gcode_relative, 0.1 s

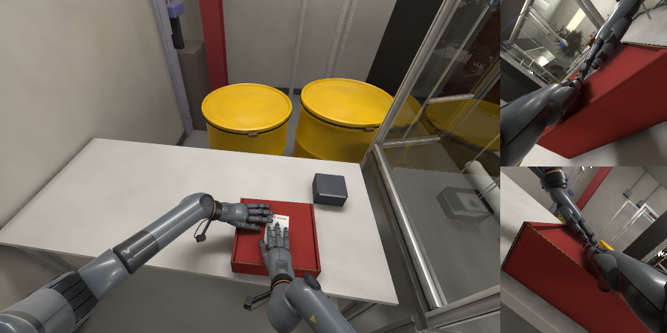R 416 -31 40, 35 2 -94, 93 6 35, 30, tips 58 103 74, 33 144 95, 6 155 99, -22 145 96. L 529 74 47, 18 -28 -94, -21 93 -31, 28, tips 58 -103 74, 33 -143 96, 6 -153 101, -22 -144 97. Base. Head 7 46. Camera 128 10 769, 69 8 -72, 12 -99 0

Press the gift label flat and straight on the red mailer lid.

T1 G91 G1 X-1.2 Y-0.1 Z0.6 A0.0 B0.0 C0.0 S25.8
T1 M100 (ring) 0.0 2.0 -1.6
T2 G91 G1 X0.0 Y0.0 Z0.0 A0.0 B0.0 C0.0 S26.0
